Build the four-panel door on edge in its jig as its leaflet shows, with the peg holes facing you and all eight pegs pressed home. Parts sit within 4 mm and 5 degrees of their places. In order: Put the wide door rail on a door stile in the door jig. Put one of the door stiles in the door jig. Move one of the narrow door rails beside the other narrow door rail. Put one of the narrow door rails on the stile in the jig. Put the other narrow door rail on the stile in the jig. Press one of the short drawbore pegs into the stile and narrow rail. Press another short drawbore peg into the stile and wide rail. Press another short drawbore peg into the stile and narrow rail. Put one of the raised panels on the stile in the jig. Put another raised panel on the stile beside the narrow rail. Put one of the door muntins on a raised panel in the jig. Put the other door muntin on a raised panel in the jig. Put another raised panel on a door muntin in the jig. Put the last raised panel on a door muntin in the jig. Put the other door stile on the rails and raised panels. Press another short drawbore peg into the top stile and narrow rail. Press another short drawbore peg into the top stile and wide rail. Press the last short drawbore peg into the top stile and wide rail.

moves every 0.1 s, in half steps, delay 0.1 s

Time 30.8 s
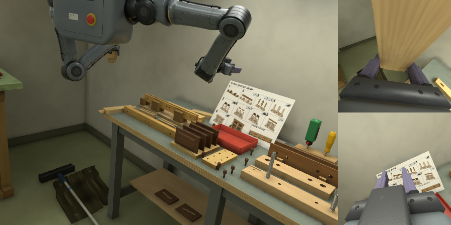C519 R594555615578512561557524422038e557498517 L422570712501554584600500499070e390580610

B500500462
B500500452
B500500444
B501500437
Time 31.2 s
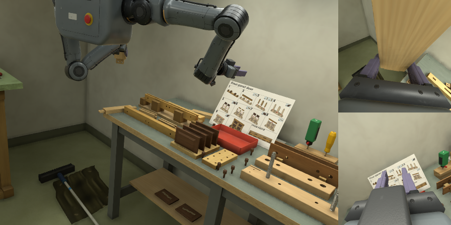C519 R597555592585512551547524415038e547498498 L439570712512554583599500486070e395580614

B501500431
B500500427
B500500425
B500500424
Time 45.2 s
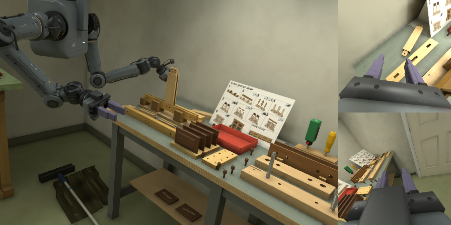C519 R466585490586512450449524417038e363528488 L533611715575566511489527404054e413608689

L571548450483524513500
L564564466480526510500
L552574488479526508500
L542574501477526505500e571456502
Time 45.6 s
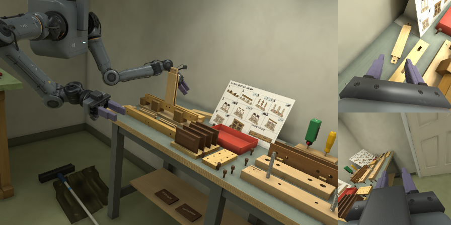C519 R466585490586512450449524417038e363528488 L549623707567573488469513406054e431598680

L530560504480524502500
L519542506485518499500
L510522503492508498500
L502508501
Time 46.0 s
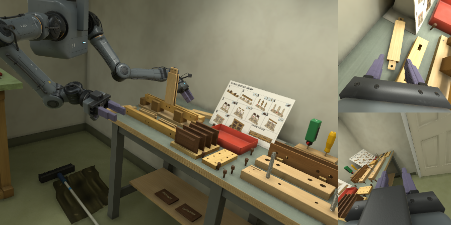C519 R466585490586512450449524417038e363528488 L555634708563571468455500411054e441592684

L498502499500500500500
hold
L503504499
L517520493500502500500
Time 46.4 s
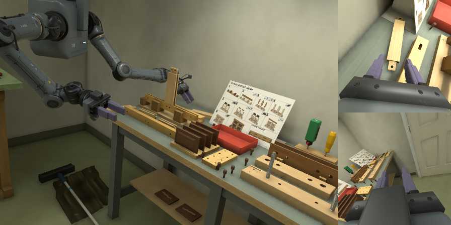C519 R466585490586512450449524417038e363528488 L555635708563571468455500411054e441592684

L532536485500504500500
L540544481500504500500
L538544479
L533538483
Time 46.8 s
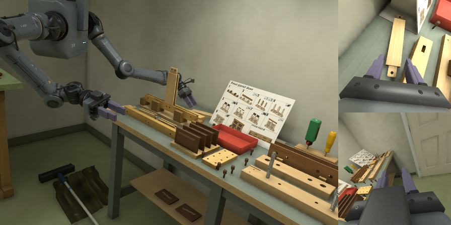C519 R466585490586512450449524417038e363528488 L562643704562571466452500412054e446588691

L526530485500500500500
L520522490
L513516494
L506508496
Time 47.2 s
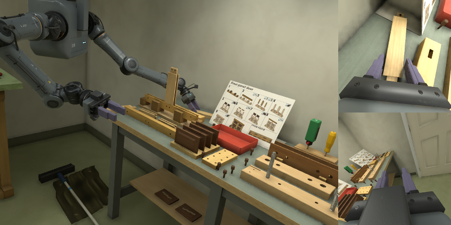C519 R466585490586512450449524417038e363528488 L567649701562571466452500412054e451583696

hold
hold
L500500500500500500460
L500500500500500500460
L500500500500500500460
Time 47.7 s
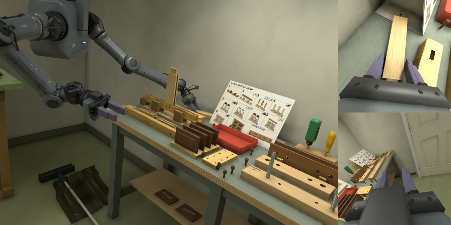C519 R466585490586512450449524417038e363528488 L568650701562571466452500412054e451582696

hold
L500500500500500500490
L500500500500500500490
L500500500500500500490
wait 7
L500488500
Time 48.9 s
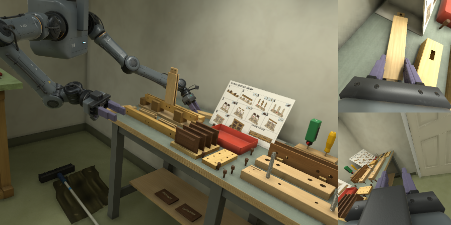C519 R466585490586512450449524417038e363528488 L568650701562571466452500412046e451582696

L499472502
L496456507508500494500
L487444515518500489500
L474434523526500485500
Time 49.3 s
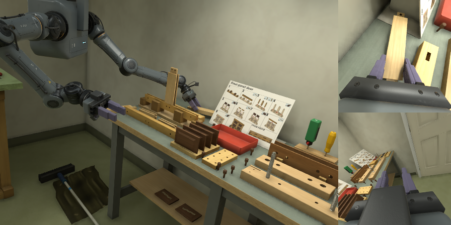C519 R466585490586512450449524417038e363528488 L566641703565571471453508412046e446587690

L465426531528502484500e442548473
L457424534531502483500
L454424538531500483500
L455426536531500483500
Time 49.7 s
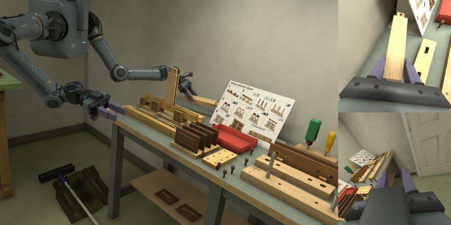C519 R466585490586512450449524417038e363528488 L557624710573567487455533417046e433598685

L454428538531502483500
L451428541531502483500
L447432541531500483500e442530523
L444438543531500483500e438528528
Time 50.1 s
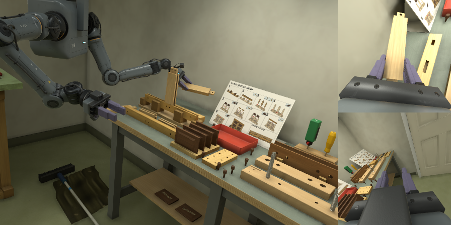C519 R466585490586512450449524417038e363528488 L545608719581558502460557429046e421605688

L441442546531502483500e439524526
L438446547531502483500
L433452550531500483500
L431458551531500483500
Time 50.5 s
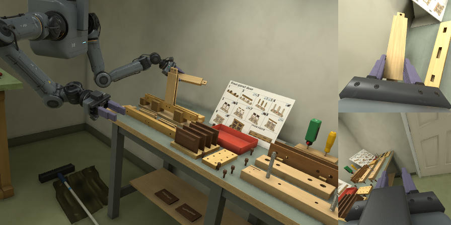C519 R466585490586512450449524417038e363528488 L531596729588545513468578445046e407610693

L431462551531500483500
L429466550531500483500e421510523
L426472552531500483500
L424476551531502483500
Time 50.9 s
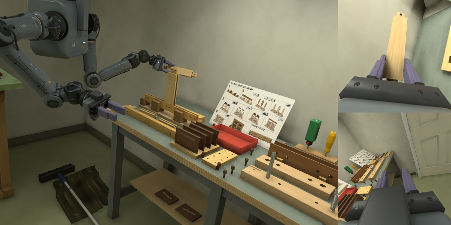C519 R466585490586512450449524417038e363528488 L515589741593529522479592466046e389612698

L427478550531502483500
L438484543526500485500
L452490533521500488500
L473494519
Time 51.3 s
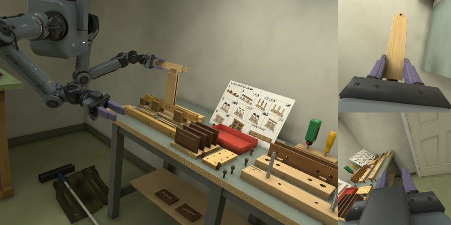C519 R466585490586512450449524417038e363528488 L501585750596514525490598485046e374611700

hold
hold
hold
L500500500501500498500
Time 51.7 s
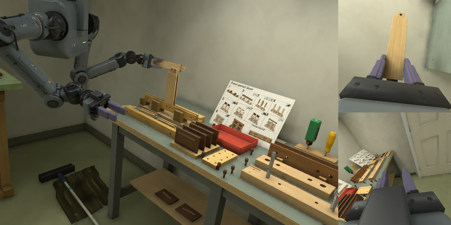C519 R466585490586512450449524417038e363528488 L500585751596513526490599486046e373611701

hold
R500496500 L500496500
R500486500e500486500 L500486500e499486502
R500472500e500472500 L500472500e499470502
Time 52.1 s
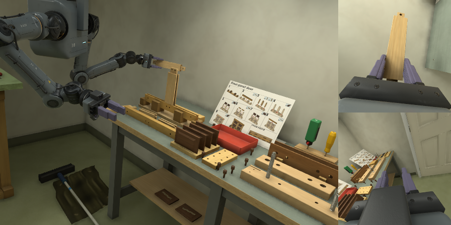C519 R466583490586512450449524417038e363527488 L500584751596513526491599486046e373610701

R500460500e500460500 L502458501e499460502
R500450500e500450500 L502450501e503458503
R502448501e498448499 L500446500e503458503
R500456500e500456500 L500454500e502460501
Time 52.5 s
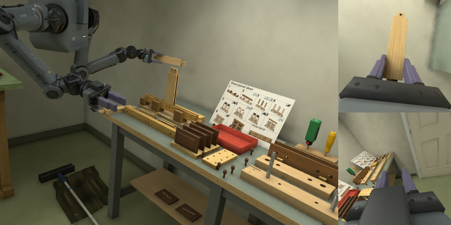C519 R466573490586512450449524417038e363516488 L500573751596513526491599486046e373601702

R500462500e500462500 L500462500e501460498
R500462500e500462500 L500462500e499460497
R500460500e500460500 L500460500e500460500
R500460500e500460500 L500460500e500460500
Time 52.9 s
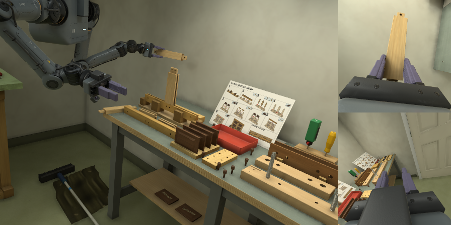C519 R466564490586512450449524417038e363507488 L500564751596513526491599486046e373592701

R500460500e500460500 L500460500e500460500
R500462500e500462500 L500460500e501460498
R500468500e502468501 L500466500e499460496
R502480501e502480501 L500480500e496466492
